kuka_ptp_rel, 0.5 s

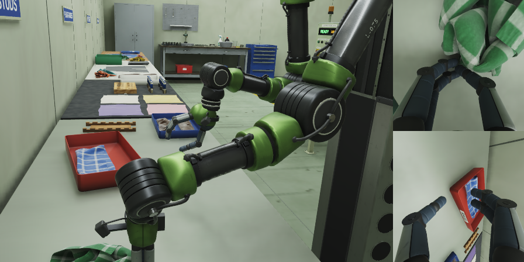R joints -14 -19 123 -2 -98 18, 438 -171 976, 71 -7 -70, 69 -6 72, 46, tips 0 -32 146, 12 31 147, -12 31 147. L joints 12 23 56 38 -91 71, 577 259 845, 0 0 -100, -5 -100 0, 0, tips 0 2 145, 12 -10 147, -12 -2 146. Torso joints 762. Base. Camera 618 836 1316, -22 -93 -29, -97 22 4

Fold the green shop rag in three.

R: GRIP(46.0)
L: PTP_REL {A1 1.56, A2 -4.64, A3 9.96, A4 -1.77, A5 -6.47, A6 -5.16}
L: GRIP(0.2)
